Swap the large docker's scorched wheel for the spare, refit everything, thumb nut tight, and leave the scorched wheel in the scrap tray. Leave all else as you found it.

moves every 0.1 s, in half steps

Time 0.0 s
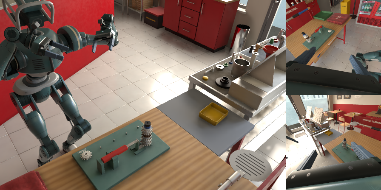C537 R420628490593538502508486401110e337663450 L449662564489557419413534535110e454686659

hold
R500496500 L500496500
R500486500e500486500 L500486500e500486500
R500472500e500470500 L500472500e500472500
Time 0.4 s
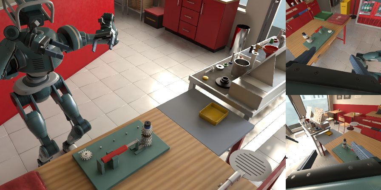C537 R420626490593538502508486401110e337661450 L449660564489557419413534535110e454684660

R500458500e502460500 L500458500e500458502
R500448500e504452501 L500448500e501444504
R500450500e502452502 L500450500e500448502
R500456500e500456500 L500456500e500458500
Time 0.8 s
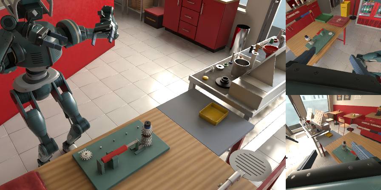C537 R420615490593538502508486401110e337651450 L449649565489557419413534535110e454673660

R500458500e498458500 L500458500e500460498
R500456500e498456500 L500458500e500456500
R500462500e498462500 L500462500e500462500
R500462500e500462500 L500462500e500462500
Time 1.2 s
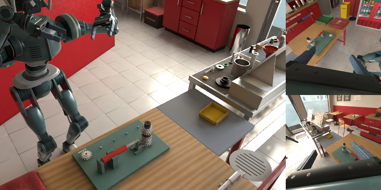C537 R420606490593538502508486401110e337642450 L449640565489557419413534536110e454664660

R500462500e500462500 L500462500e500462500
R500464500e500464500 L500464500e500464500
R500466500e500466500 L500466500e500466498
R500472500e498468498 L500470500e499474496
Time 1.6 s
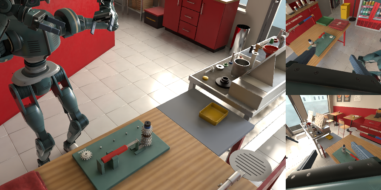C537 R420598490593538502508486401110e337634450 L449632565489557419413534536110e454656660

R500482500e496476499 L500480500e499486494
R500494500
hold
hold
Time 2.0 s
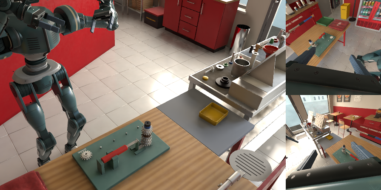C537 R420597490593538502508486401110e336631450 L449631565489557419413534536110e454655659

L500498500
hold
B501501499
B507505494
B517511486
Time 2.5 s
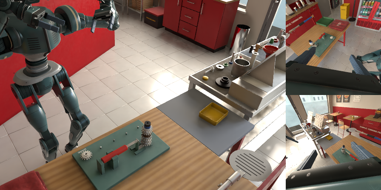C537 R421597490593537501507486401110e337631450 L450630563488557419413534537110e456654659

B527517478
B536522471
B543526465
B549529460
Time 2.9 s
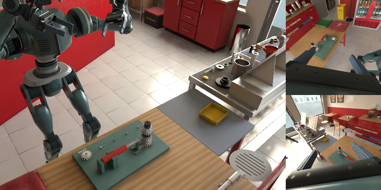C537 R431597480592537492498486401110e343631449 L468630550481557420417534544110e479654646

B553531457
B554532456
B554532456
B551531458
